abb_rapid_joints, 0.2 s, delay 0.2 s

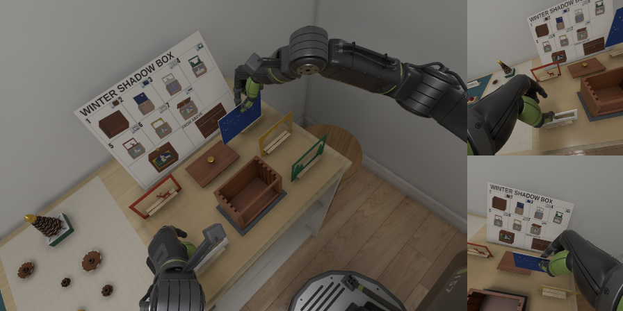R joints 68 30 -48 97 47 -83 67, 597 -92 245, 11 41 -91, 98 -17 4, 0, tips 15 39 124, 17 51 125, 6 45 63, -10 42 56, -22 42 51. L joints 33 48 -25 131 42 -90 64, 454 198 164, 10 -30 -95, -98 -18 -5, 20, tips 15 -22 124, 15 -71 126, 6 -43 74, -10 -41 66, -21 -39 60. Torso joints 451. Base. Camera 229 161 728, 48 -26 -84, -66 -74 -15
T_ROB_R: MoveAbsJ [68.1,29.9,-48.0,96.9,46.7,-82.6,67.1], vmax, fine, tool0;
T_ROB_R: g_MoveTo 0.0;
T_ROB_R: Set_thumb [14.8,38.6,123.9];
T_ROB_R: Set_index [16.8,50.7,124.8];
T_ROB_R: Set_middle [6.3,45.1,62.9];
T_ROB_R: Set_ring [-10.2,42.3,55.9];
T_ROB_R: Set_little [-21.9,41.7,50.6];
T_ROB_L: MoveAbsJ [33.0,47.6,-24.7,131.2,41.6,-90.1,63.9], vmax, fine, tool0;
T_ROB_L: g_MoveTo 20.2;
T_ROB_L: Set_thumb [14.6,-22.2,124.5];
T_ROB_L: Set_index [15.3,-71.4,125.6];
T_ROB_L: Set_middle [6.1,-43.3,74.1];
T_ROB_L: Set_ring [-9.6,-40.5,66.1];
T_ROB_L: Set_little [-21.5,-39.0,59.6];
Set_torso [451.3];
Set_base [0.0,0.0,0.0];

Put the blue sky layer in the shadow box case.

T_ROB_R: MoveAbsJ [66.0,24.8,-50.5,108.7,41.6,-90.2,79.8], vmax, fine, tool0;
T_ROB_R: g_MoveTo 0.4;
T_ROB_R: Set_thumb [16.2,47.8,120.5];
T_ROB_R: Set_index [18.7,41.3,120.5];
T_ROB_R: Set_middle [6.3,45.0,62.7];
T_ROB_R: Set_ring [-10.6,42.6,55.6];
T_ROB_R: Set_little [-21.5,41.7,50.5];
T_ROB_L: g_MoveTo 20.0;
T_ROB_L: Set_thumb [14.7,-22.0,124.5];
T_ROB_L: Set_index [15.2,-70.9,125.0];
T_ROB_L: Set_middle [6.1,-43.3,74.5];
T_ROB_L: Set_ring [-9.6,-40.5,66.2];
T_ROB_L: Set_little [-21.3,-39.0,59.7];
